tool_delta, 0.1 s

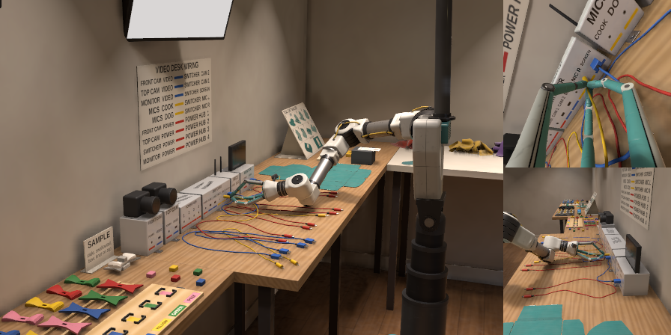R -74 674 2427, -91 25 33, 23 97 -9, 0, tips 0 -5 199, 5 4 195, -3 7 194. Base. Camera 717, 0 22 98, 100 0 0

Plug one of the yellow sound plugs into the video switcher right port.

R502500506500501500521t500522491i478488490m516485493 B500500500
